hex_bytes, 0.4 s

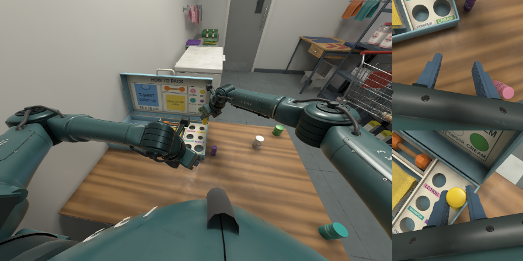R 46 433 540, -32 86 41, 78 -2 63, 27. L -24 399 258, 27 90 34, 80 -1 -60, 50. Base. Head 8 45. Camera 554, 0 71 71, 100 0 0

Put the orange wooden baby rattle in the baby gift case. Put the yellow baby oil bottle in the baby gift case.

8457A38648127FF7E9C9D77FACD81A678895B32848800800800800800
